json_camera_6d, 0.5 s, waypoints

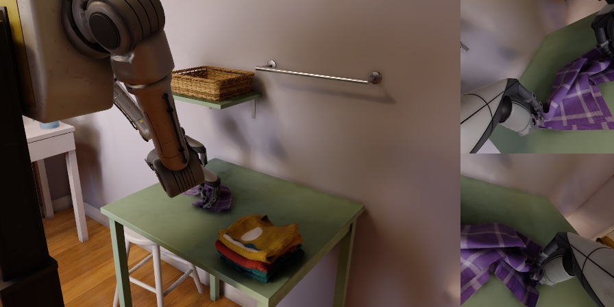R -78 168 1337, -4 93 36, 99 8 -11, 0, tips 18 45 135, 24 59 137, 2 53 136, -12 50 131. L -137 67 1528, 0 93 36, -99 4 -11, 0, tips 19 -51 131, 27 -62 136, 5 -58 135, -11 -53 131. Base. Camera 662, 0 -93 -36
{"right": {"position": [-0.078, 0.168, 1.337], "rotation": [0.129, -0.357, 0.925, 0.991, 0.085, -0.106], "gripper": 0.000, "thumb": [0.018, 0.045, 0.135], "index": [0.024, 0.059, 0.137], "middle": [0.002, 0.053, 0.136], "ring": [-0.012, 0.050, 0.131]}, "left": {"position": [-0.137, 0.067, 1.528], "rotation": [0.120, 0.356, -0.927, -0.993, 0.039, -0.113], "gripper": 0.000, "thumb": [0.019, -0.051, 0.131], "index": [0.027, -0.062, 0.136], "middle": [0.005, -0.058, 0.135], "ring": [-0.011, -0.053, 0.131]}, "base": [0.000, 0.000, 0.000]}

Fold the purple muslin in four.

{"right": {"position": [-0.083, 0.156, 1.324], "rotation": [0.081, -0.363, 0.928, 0.996, 0.052, -0.066], "gripper": 0.000, "thumb": [0.022, 0.077, 0.120], "index": [0.021, 0.038, 0.127], "middle": [0.005, 0.042, 0.130], "ring": [-0.012, 0.051, 0.132]}, "left": {"position": [-0.141, 0.063, 1.521], "rotation": [0.124, 0.359, -0.925, -0.992, 0.042, -0.117], "gripper": 0.000, "thumb": [0.021, -0.070, 0.121], "index": [0.022, -0.043, 0.128], "middle": [0.006, -0.051, 0.131], "ring": [-0.011, -0.053, 0.131]}, "base": [0.000, 0.000, 0.000]}
